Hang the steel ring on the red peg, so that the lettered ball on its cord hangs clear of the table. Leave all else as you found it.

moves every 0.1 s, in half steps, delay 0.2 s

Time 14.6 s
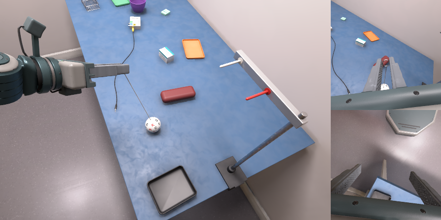C557 R467617233500600500431500572128e503562157 L482590342567544560574458448019e360554338

L611466455527520487500e574512459
L617468444527520487500e581514451
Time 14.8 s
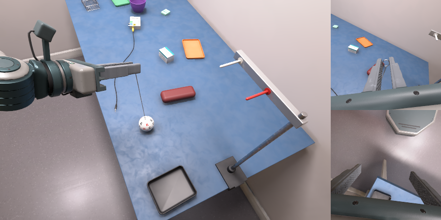C557 R467617233500600500431500572128e503562157 L491587339571537559570460441019e365554335

L620470436527520487500e588514442
L622470426527520487500
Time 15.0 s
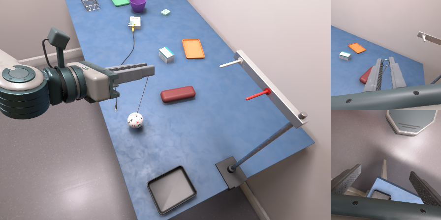C557 R467617233500600500431500572128e503562157 L500584335576530558565463434019e372555331

L621472420527520487500
L619472414527520487500
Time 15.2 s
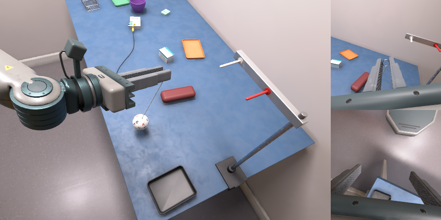C557 R467617233500600500431500572128e503562157 L511582330580524556560466428019e379556326

L612472413527522487500
L602470415529522487500
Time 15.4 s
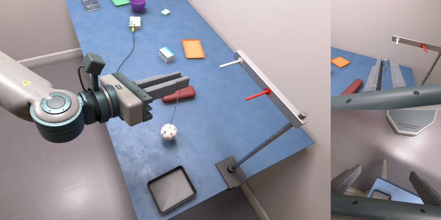C557 R467617233500600500431500572128e503562157 L524580321584515552554471421019e387558320

L588472424527520487500
L568476438524516489500
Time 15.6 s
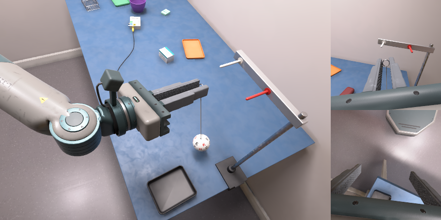C557 R467617233500600500431500572128e503562157 L530578316587510548549475417019e393560314

L547478454515512491500
L525484473508508494500e521508475
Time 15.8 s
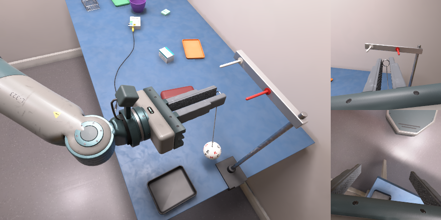C557 R467617233500600500431500572128e503562157 L538576309590503544544481412019e397562310

hold
L500494496502502499500
